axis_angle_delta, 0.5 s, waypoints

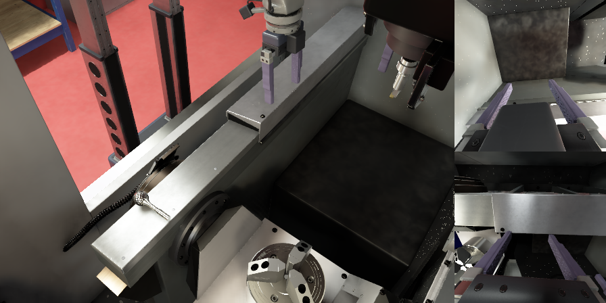R 635 -261 1213, 14 -3 -99, 7 100 -2, 80. L 770 -14 1210, 0 0 -100, 0 -100 0, 80. Camera 946 -844 1775, -40 51 -77, 78 62 0

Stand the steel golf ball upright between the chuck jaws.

right position: -3.8 -19.3 2.1; rotation: -0.18 -0.88 -0.45 20.0
left position: 0.0 0.0 0.0
